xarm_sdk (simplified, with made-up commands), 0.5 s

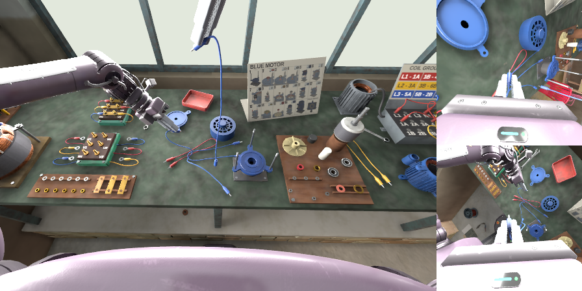R 466 45 441, -9 39 -92, 80 -52 -30, 9. L 549 181 90, -7 -59 -81, -28 -76 58, 9. Base. Head 2 55. Camera 128 4 589, 57 2 -82, 4 -100 0
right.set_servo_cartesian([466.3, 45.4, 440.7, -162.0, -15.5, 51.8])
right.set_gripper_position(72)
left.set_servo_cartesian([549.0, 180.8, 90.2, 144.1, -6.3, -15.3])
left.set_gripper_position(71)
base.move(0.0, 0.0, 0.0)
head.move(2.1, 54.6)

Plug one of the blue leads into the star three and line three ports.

right.set_gripper_position(0)
left.set_gripper_position(0)
